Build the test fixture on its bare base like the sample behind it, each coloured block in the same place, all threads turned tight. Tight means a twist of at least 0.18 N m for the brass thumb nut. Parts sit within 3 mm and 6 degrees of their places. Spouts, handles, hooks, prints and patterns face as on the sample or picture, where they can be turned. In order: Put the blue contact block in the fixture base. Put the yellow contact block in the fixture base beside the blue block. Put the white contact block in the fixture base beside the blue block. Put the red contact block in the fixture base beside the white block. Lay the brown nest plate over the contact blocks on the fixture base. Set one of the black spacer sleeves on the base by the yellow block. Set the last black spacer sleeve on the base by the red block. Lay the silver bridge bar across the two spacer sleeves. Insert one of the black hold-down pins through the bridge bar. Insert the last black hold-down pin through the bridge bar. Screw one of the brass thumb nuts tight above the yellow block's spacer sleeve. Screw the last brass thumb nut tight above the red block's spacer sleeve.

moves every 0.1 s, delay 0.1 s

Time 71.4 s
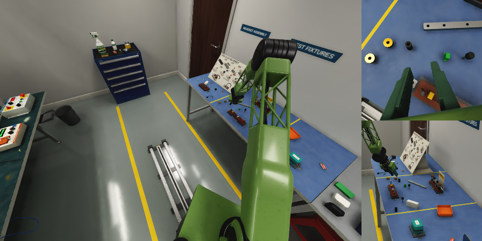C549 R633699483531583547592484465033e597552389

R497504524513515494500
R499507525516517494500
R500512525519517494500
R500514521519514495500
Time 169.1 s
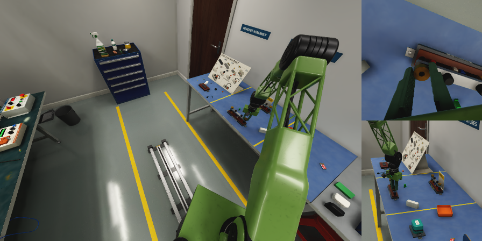C548 R646706434500600499415501553026e621546378

R501501502501542499500
R501501502501542499500
R501501502501542499500
R501501502500542499500
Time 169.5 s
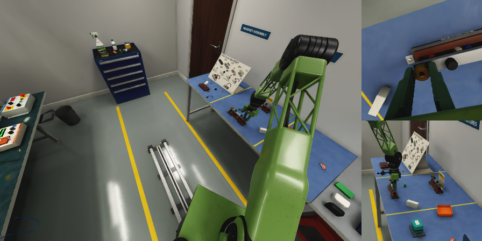C548 R646706434500600499462501592026e621546378

R501501502501542500500
R501501501501542499500
R501501501500542499500
R501501501501542499500
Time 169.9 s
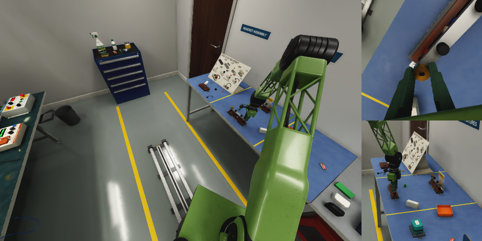C548 R646706434500600499522501597026e621546378

R501501501501542499500
R501501501500542500500
R501501501500542500500
R501501501501542499500
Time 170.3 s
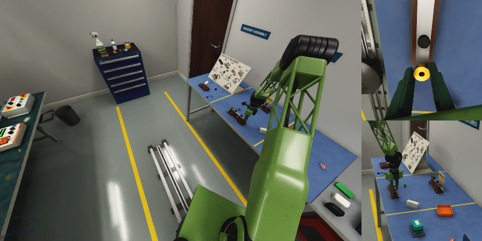C549 R646706434500600499575501566026e621546378

R501501501501542499500
R501501501500542499500
R501501501500541499500
R501501501500531499500
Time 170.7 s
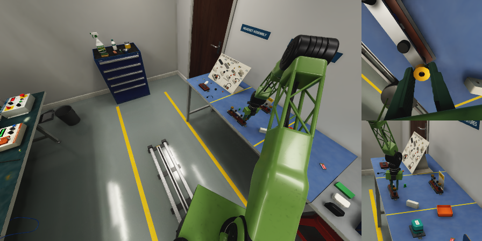C548 R646706434500600499599500510026e621546378

R501501501501515499500
hold
hold
R500500500500500500500
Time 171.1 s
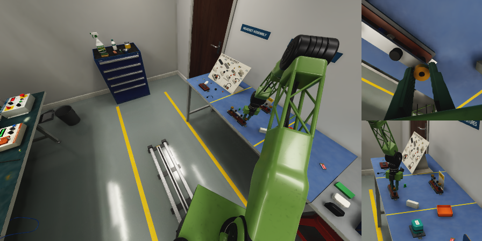C549 R646706434500600500598500482026e621546378

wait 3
R500500500500482500510
R500501501500465500509
R500501501500459500500
R500500500500459500500
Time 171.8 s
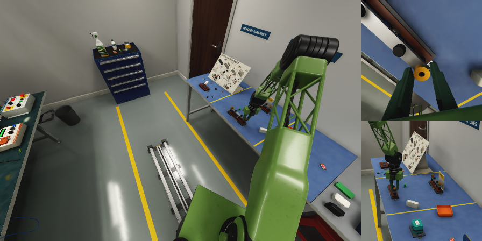C549 R646707435500600500600500508035e621546378

R500499500500459500500
R500500500500458500500
R500501500499458500500
R500500500499459500500
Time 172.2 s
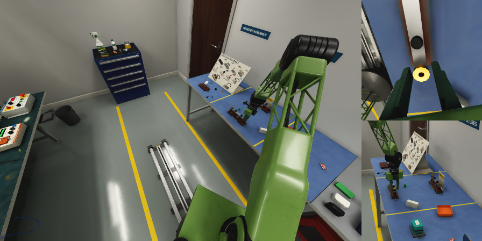C549 R646707435500600500577500564035e621546378

R500500500500459500500
R500500500500459501500
R500500500500459501500
R500500500500459500500
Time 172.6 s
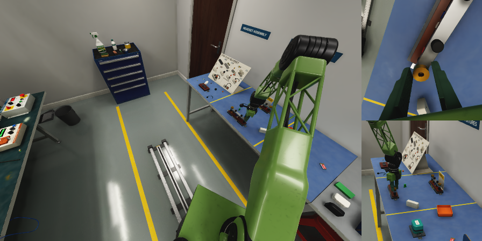C549 R646707435500600499526501597035e621546378

R500500500500458500500
R500500500500458500500
R501500500500459500500
R500500500499459500500
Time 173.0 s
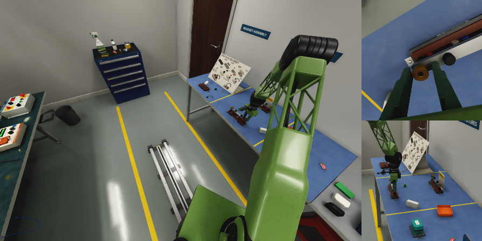C549 R646707435501600499464501593035e621546378

R500500500499459500500
R500500500500459501500
R500500500500459501500
R500500500500458500500
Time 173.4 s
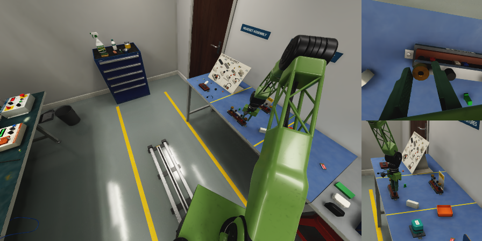C549 R646707435501600499417501556035e621546378

R500500500500458500500
R500500500500459500500
R500500500500459500500
R500500500500459500500
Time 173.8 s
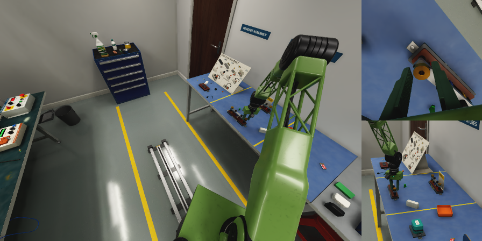C548 R646707435501600500400501497035e621546378

R500500500499459500500
R500500500499459500500
R500500500500458500500
R500500500500458501500
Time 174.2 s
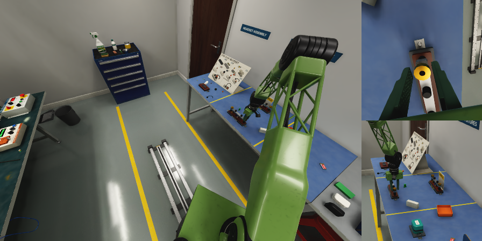C549 R646707435501600499420500440035e621546378

R500500500500459501500
R500501500500459500500
R500500500500459500500
R500500500500459500500
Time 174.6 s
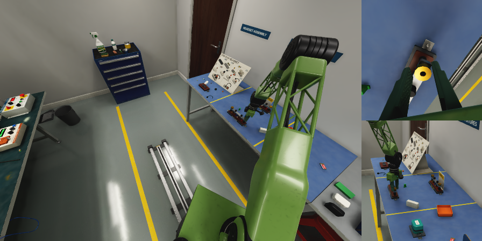C549 R646707435500600500470500405035e621546378

R500500500500459500500
R500499500500458500500
R500500500500458500500
R500501500499459500500
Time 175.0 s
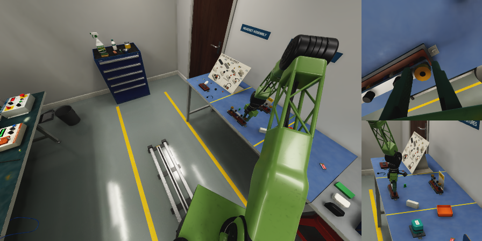C548 R646706435501600500531500405035e621546378

R500500500499459500500
R500500500500466501500
R500500500500483501500
R500500500500496500500
